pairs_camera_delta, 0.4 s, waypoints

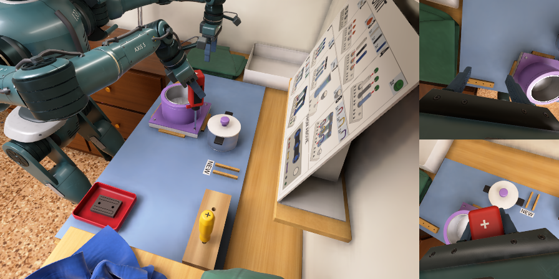R -34 -154 772, 45 48 75, 34 69 -64, 42. L 3 -339 993, -7 69 72, -28 67 -68, 76. Base. Camera 654, 7 -70 -71

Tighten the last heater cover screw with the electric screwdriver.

R: position x=-1 y=+5 z=+6 rotation rx=+0.0 ry=-0.4 rz=+0.3 grip=-10 | L: position x=+1 y=+0 z=+0 rotation rx=+0.0 ry=+0.0 rz=+0.0 | base forward=+0 left=+0 turn_left=+0.0
